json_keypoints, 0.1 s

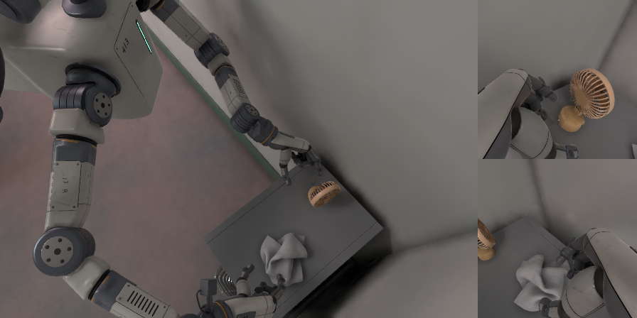R 442 -434 104, 13 69 -71, 98 -19 0, 33, tips 15 14 124, 15 80 125, 6 44 74, -10 40 66, -21 39 60. L 518 -176 61, 34 -69 -63, -92 -39 -7, 45, tips 14 -6 125, 15 -88 125, 6 -44 74, -10 -40 66, -21 -39 60. Camera 440 -467 855, -12 38 -92, 99 13 -7
{"right": {"points": [426.3, -517.6, 189.2, 415.7, -429.6, 104.1, 467.6, -439.4, 103.9], "thumb": [14.6, 13.7, 123.9], "index": [14.9, 79.6, 125.0], "middle": [6.2, 43.6, 74.0], "ring": [-9.7, 40.4, 65.9], "little": [-21.0, 39.2, 59.6]}, "left": {"points": [477.3, -92.3, 137.2, 488.7, -188.1, 58.8, 548.0, -163.0, 63.4], "thumb": [14.5, -6.1, 124.6], "index": [14.7, -87.8, 125.5], "middle": [6.2, -43.6, 74.0], "ring": [-10.2, -40.1, 65.8], "little": [-21.2, -39.2, 59.8]}}

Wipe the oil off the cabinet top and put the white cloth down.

{"right": {"points": [424.3, -520.1, 217.1, 413.4, -431.9, 132.1, 465.8, -441.8, 131.9], "thumb": [15.0, 13.8, 123.7], "index": [14.9, 79.4, 125.0], "middle": [6.2, 43.6, 74.2], "ring": [-9.7, 40.3, 65.3], "little": [-21.6, 39.1, 59.5]}, "left": {"points": [457.7, -87.6, 158.3, 469.2, -183.2, 79.8, 528.3, -158.2, 84.3], "thumb": [14.7, -6.1, 124.7], "index": [15.5, -88.0, 125.4], "middle": [6.2, -43.6, 73.9], "ring": [-10.3, -40.0, 65.8], "little": [-21.5, -39.3, 59.0]}}
